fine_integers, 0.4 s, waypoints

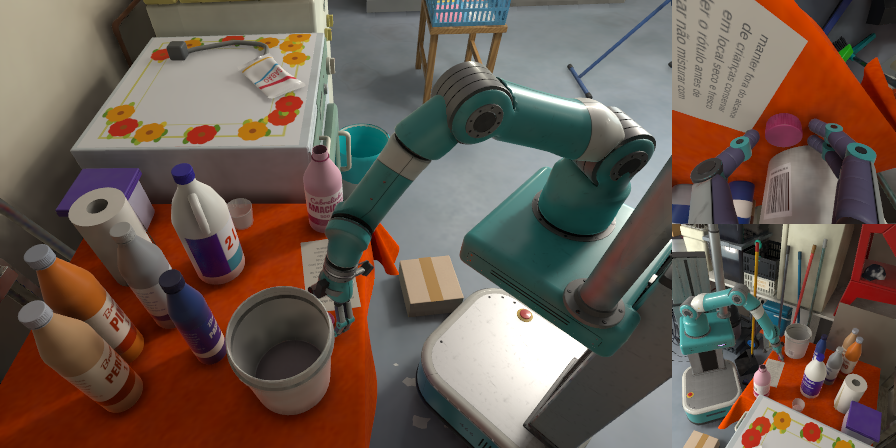R 279 453 717, 1 32 -95, -100 3 0, 49, tips 0 -32 122, 10 31 123, -10 31 124. Camera -68 696 1462, 52 -42 -74, -68 -74 -5
27916,45340,71729,-20152,20663,3343,4883,0,-3221,12186,967,3127,12298,-967,3075,12352

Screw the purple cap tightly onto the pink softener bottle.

27860,45384,71537,-20136,20652,3350,4421,0,-2840,12186,967,2727,12291,-967,2582,12253
